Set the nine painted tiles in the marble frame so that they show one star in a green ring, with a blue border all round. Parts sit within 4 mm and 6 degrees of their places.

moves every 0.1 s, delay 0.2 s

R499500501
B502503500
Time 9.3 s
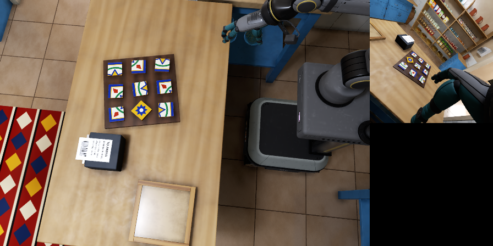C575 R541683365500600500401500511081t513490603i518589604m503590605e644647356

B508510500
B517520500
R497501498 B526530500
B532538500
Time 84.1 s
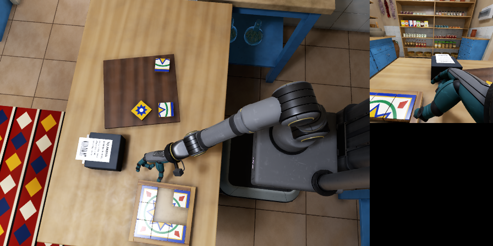C575 R469742276471574439409500543044t513500604i513578605m505536562e562655308

R507498565500521499500
R506499565500521499500
R506500565501521500500
R506500565501522500500
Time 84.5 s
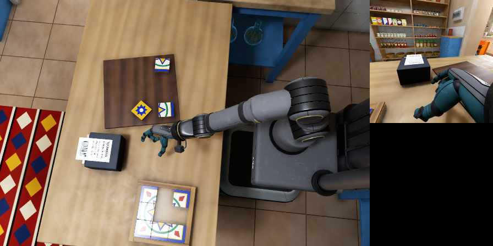C575 R471741302455574450425500567044t513500604i513578605m505536562e568652309

R506501564500522500500
R506501563500521499500e496502498
R506502564500521499500
R506502564501521500500
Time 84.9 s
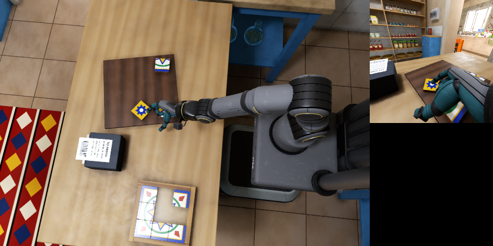C575 R473741323445574462443500582044t513500604i513578605m505536562e569651310

R506503564501521500500
R506504564501521500500
R505505563500521500500
R505507562500521499500
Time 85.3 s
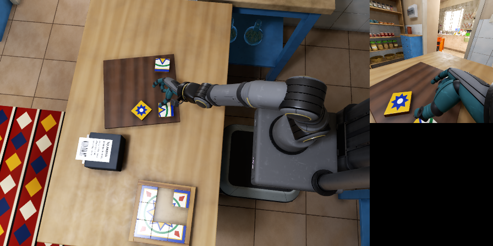C575 R475741349436574479469500595044t513500604i513578605m505536562e566653310

R505508558500520499500
R505509551501517500500
R504509541501514500500
R502510528500510500500
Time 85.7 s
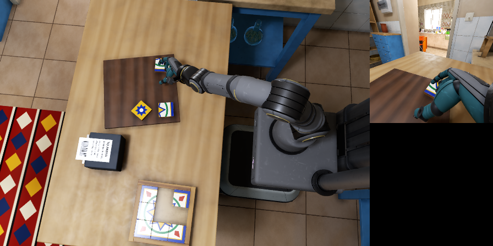C575 R477744371434575495494501600044t513500604i513578605m505536562e558657310

R501509517500506500500
hold
R500503503
hold
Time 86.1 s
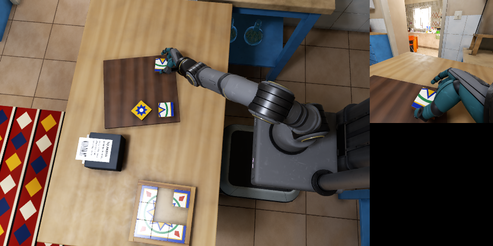C575 R478747381434575503505501600044t513500604i513578605m505536562e551662311

R500500500
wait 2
R500505500
R500510500
R500514501
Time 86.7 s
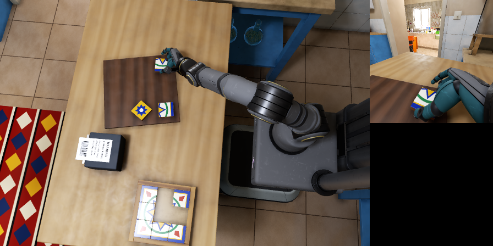C575 R478748382433575503505500600044t513500604i513578605m505536562e550663311

R500513500t499503500i500497500
R500509501t499509500i500492500
R500505500t500512500i500488500
Rt500504500i500496500
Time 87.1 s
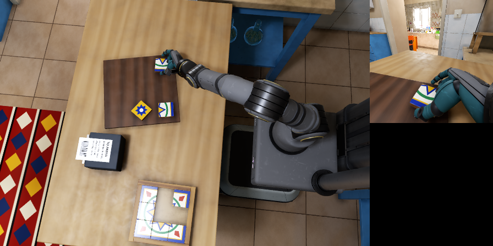C575 R478751382433575504505500600044t513500604i513578605m505536562e549664313

Rt501507500i501494500m500500498
Rt501510500i501490500m500500497
Rt500510500
Rt500512499i501488499m500500497
Rm500500497
hold
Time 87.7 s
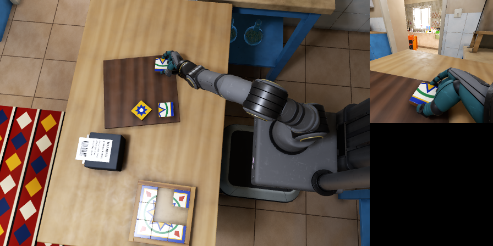C575 R478753382433575503505500600033t513508605i513571606m505536559e548665313

R500499500m500500497
R500493500
R500485497500499500500
R502479482500494500500m500500498
R504477465500489500500
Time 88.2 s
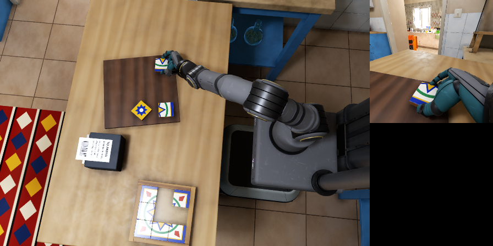C575 R478752382434575503505500600033t512508604i513571605m505536555e548664313

R506480450500484500500
R507485442500481500500i500489499m500501499
R507489438500480500500
R507492436500479500500
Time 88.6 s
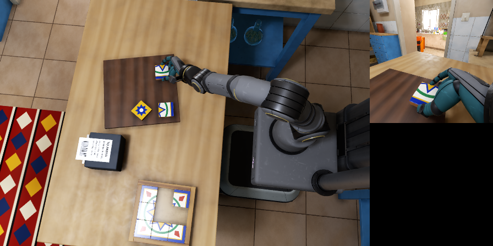C575 R480744368434575494491500600033t512508604i513571605m505537554e557657311

R506493435499479500500
R507495435499479500500
R507495435499479500500
R507496435500478500500
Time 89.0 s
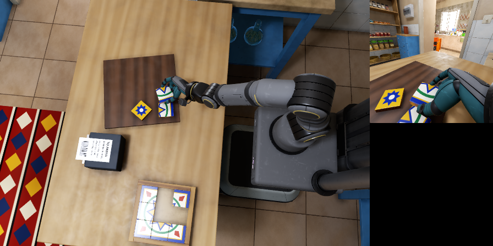C575 R482742345437575478467500594033t512508604i512571605m505537553e570651311

R506497435500478500500
R506498434500478500500
R506498434499479500500
R506498435499479500500
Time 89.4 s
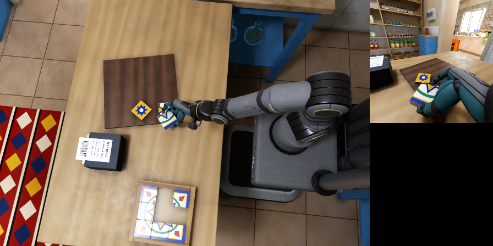C575 R485740321445575462443500582033t512508604i512571605m505537553e578649311

R506499435499479500500
R506500435500479500500
R506501435500479500500
R506501435500479500500
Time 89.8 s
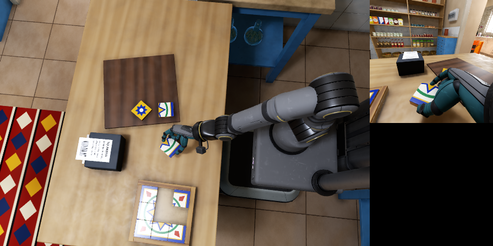C575 R488740297456574449424500565033t512508604i512571605m505537553e580648310

R506502435499479499500
R506503435499479499500
R506504436499479500500e486506483
R506506438500480500500
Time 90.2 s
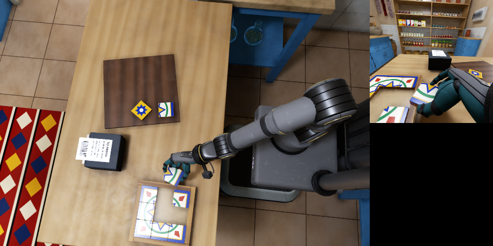C575 R490741273471575440410500543033t512508604i512571605m505537553e578649307

R505507444500482500500
R504508454499485500500
R502509469499490500500
R501508481499494500500
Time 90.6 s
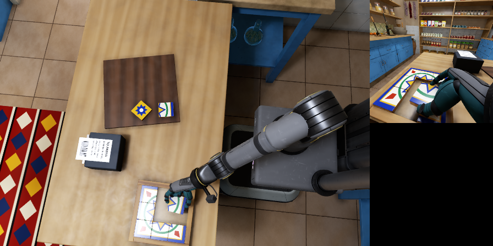C575 R493743253485575436403500523033t512508604i512571605m505537553e573651301

R501506491
hold
R500501501500499500500
hold
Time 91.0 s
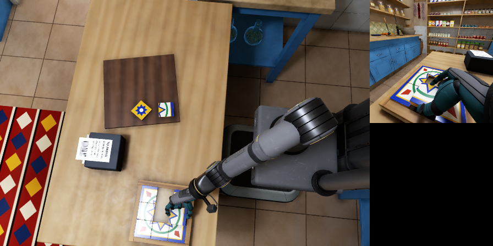C575 R494746244491574434401500513033t512508604i512571605m505537553e569653297

hold
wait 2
R500501501499500500500
R500502501
R501504501
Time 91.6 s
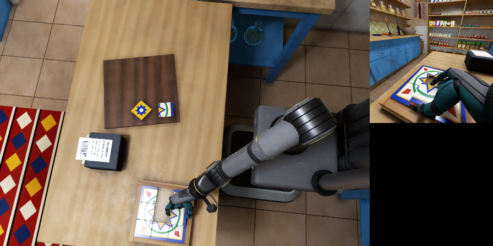C575 R494747244492575434401500512033t512508604i512571605m505537553e568653297

R500505501499500499500
R500506501
R500506501
R501506501
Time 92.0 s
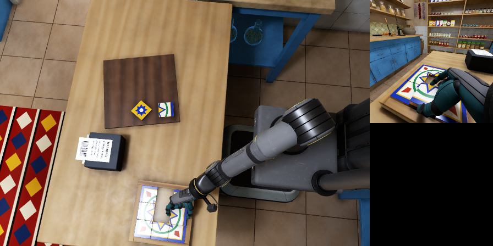C575 R494748244492574433401501512033t512508604i512571605m505537553e567654297

R502504500
R503502500
hold
hold
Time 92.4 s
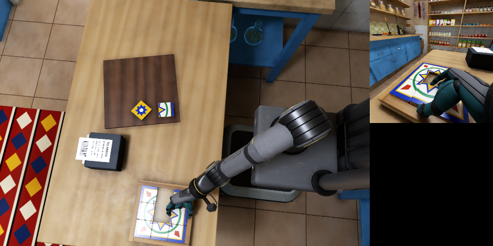C575 R494750244493574433401501512033t512508604i512571605m505537553e566655296

hold
R500499501501500500500t500508500i501491500
R500499501502500500500t500502500i500497500
Rt500499500i500501500
Rt500499500i500501500
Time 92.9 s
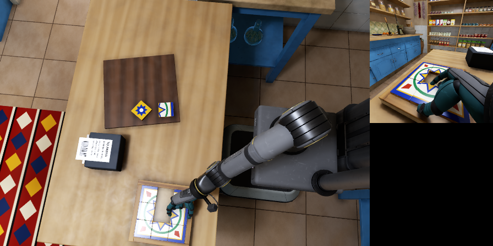C575 R495750243493574433401501512033t512509604i512572605m505537553e566655296

Rt500498500i500501500
Rt500497500i500502500
Rt500493500i500505500m500500501
Rt500494500m500499505
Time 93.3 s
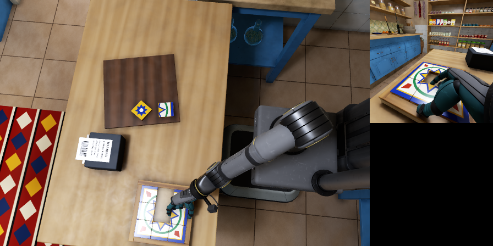C575 R495750243493575434401501512036t512507604i512574605m505537553e567655296

Ri500502500m500499506
R500497501m500499506
R500491501501500500500m500500505
R499484506503500500500t500499500i500501500
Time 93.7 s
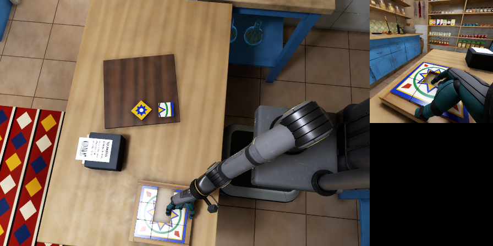C575 R495750244493575434401501512043t512501605i512578605m505536557e567655296

R497480520509499500500
R494480535515498500500
R493484545520497499500
R492488549522498499500
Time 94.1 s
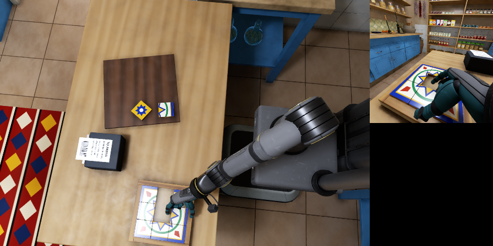C575 R495747245493576436401501512045t512500604i512578605m505536562e570653298

R492491550523498499500
R492494550524498499500
R492495550524497499500
R492496549523497499500
